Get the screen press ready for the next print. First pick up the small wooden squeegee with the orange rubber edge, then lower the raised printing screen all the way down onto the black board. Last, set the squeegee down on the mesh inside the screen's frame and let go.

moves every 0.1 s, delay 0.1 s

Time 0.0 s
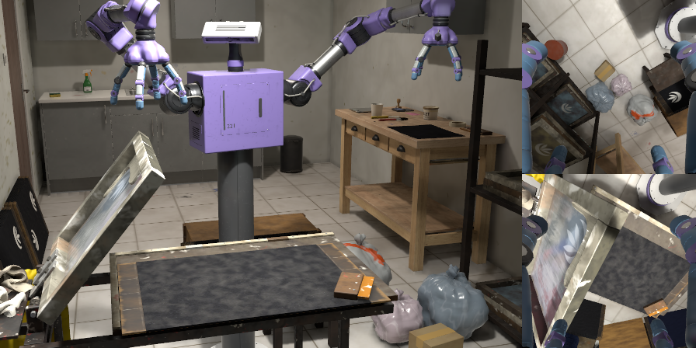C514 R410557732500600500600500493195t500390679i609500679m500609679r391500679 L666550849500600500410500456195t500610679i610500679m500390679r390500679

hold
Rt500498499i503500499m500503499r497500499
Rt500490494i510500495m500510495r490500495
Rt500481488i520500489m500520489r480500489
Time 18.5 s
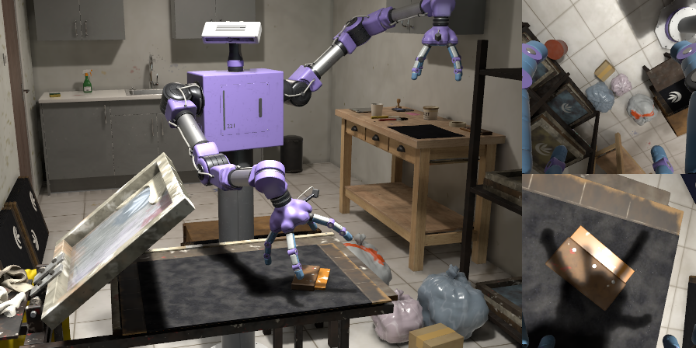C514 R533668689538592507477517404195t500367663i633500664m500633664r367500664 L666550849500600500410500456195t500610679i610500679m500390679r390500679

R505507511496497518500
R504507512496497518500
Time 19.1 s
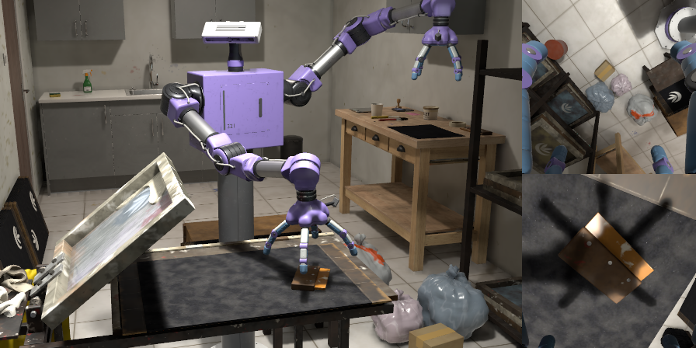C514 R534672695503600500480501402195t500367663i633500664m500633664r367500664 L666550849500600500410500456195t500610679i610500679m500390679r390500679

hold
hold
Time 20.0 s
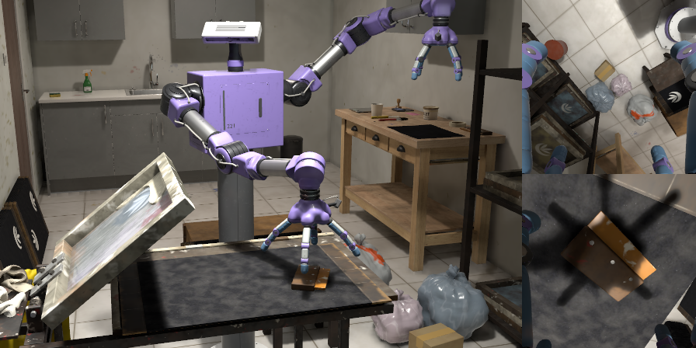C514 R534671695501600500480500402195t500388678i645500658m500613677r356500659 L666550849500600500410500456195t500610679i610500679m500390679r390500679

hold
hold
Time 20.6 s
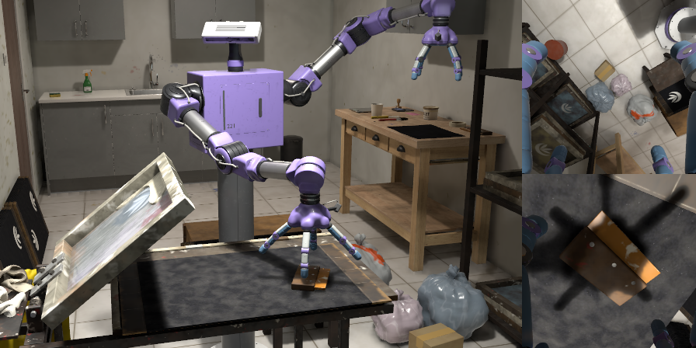C514 R534678695500600500480500402195t500391679i646500657m500610679r354500657 L666550849500600500410500456195t500610679i610500679m500390679r390500679

R499525500
R500518500
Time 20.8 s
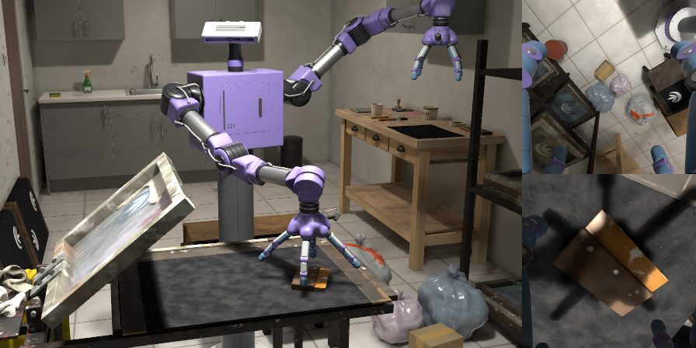C514 R533685696500600500479501402195t500391679i646500657m500610679r354500657 L666550849500600500410500456195t500610679i610500679m500390679r390500679

R500510500
R500506500
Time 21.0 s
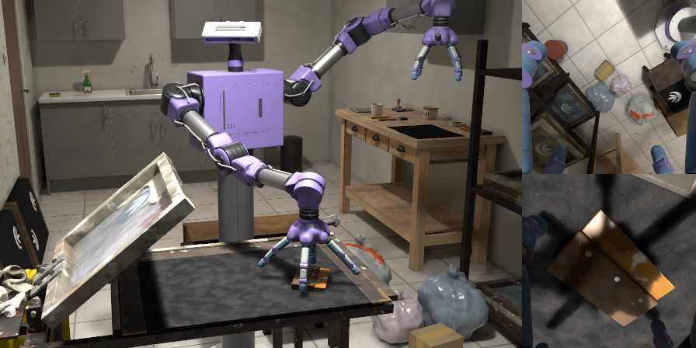C514 R533688696500600500479500402195t500391679i646500657m500610679r354500657 L666550849500600500410500456195t500610679i610500679m500390679r390500679

hold
R500501500
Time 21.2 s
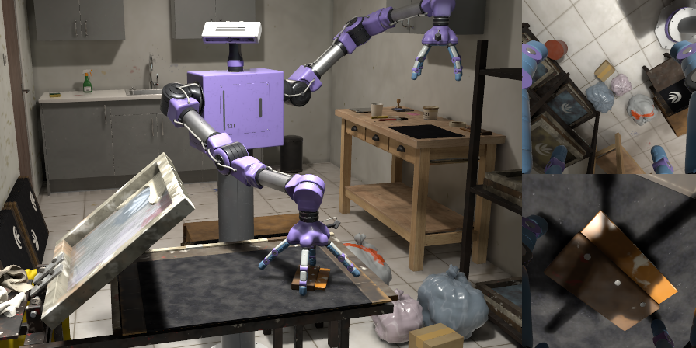C514 R533689696500600500479500402195t500391679i646500657m500610679r354500657 L666550849500600500410500456195t500610679i610500679m500390679r390500679

hold
Rt500506500m500493500
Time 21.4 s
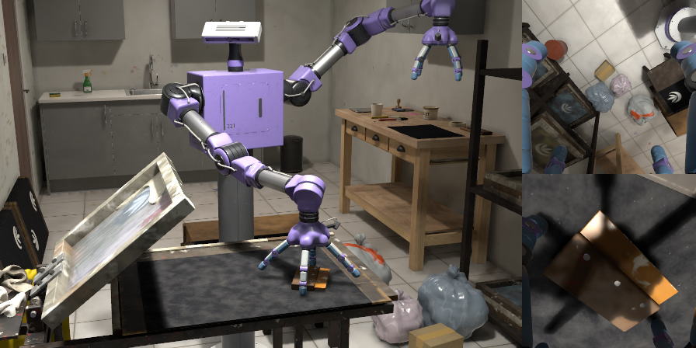C514 R533689696500600500479500402195t500391679i646500657m500610679r354500657 L666550849500600500410500456195t500610679i610500679m500390679r390500679

Rt500509502m500495502
Rt500513504i496500503m500480505r503500503
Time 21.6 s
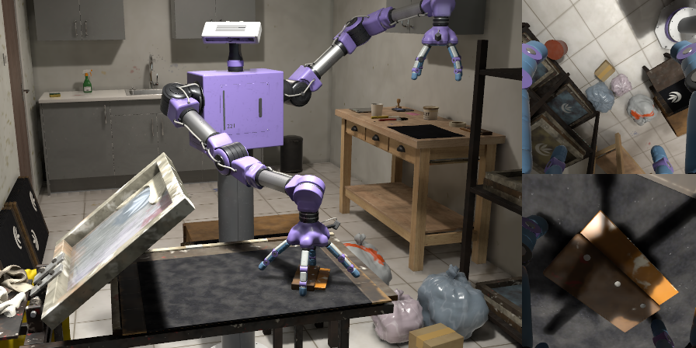C514 R533689696500600500479500402192t500394679i646500657m500606679r354500657 L666550849500600500410500456195t500610679i610500679m500390679r390500679

Rt500502500i499500500m500496500r499500500
Ri501500499m500500498
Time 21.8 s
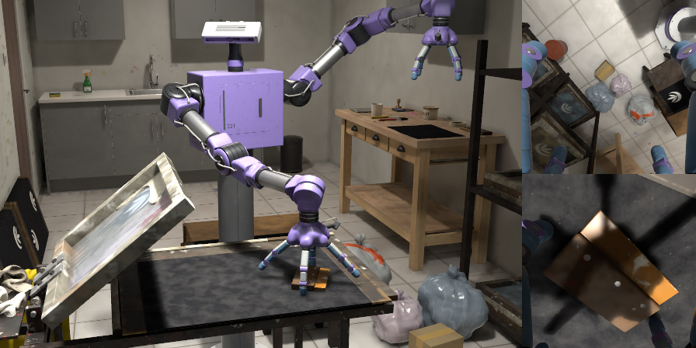C514 R533689695500600500479500402178t500401681i644500659m500599682r355500658 L666550849500600500410500456195t500610679i610500679m500390679r390500679

Rt500497497m500503497r499500499
Rt500501499m500499499
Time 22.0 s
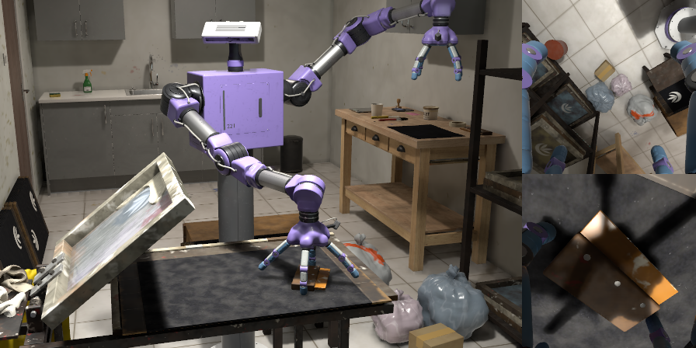C514 R533689696500600500479500402181t500399680i646500658m500600680r354500657 L666550849500600500410500456195t500610679i610500679m500390679r390500679

Rt500503500i500500501m500496501
Rt500517502i494500505m500476503r505500504
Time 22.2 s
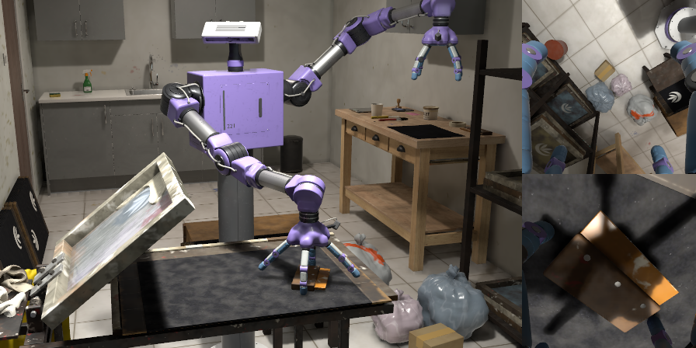C514 R533689696500600500479500402179t500400679i646500657m500599679r354500658 L666550849500600500410500456195t500610679i610500679m500390679r390500679

Rt500501500i499500501m499500500r499500500
Rt500506501i498500502m500490501r503500503
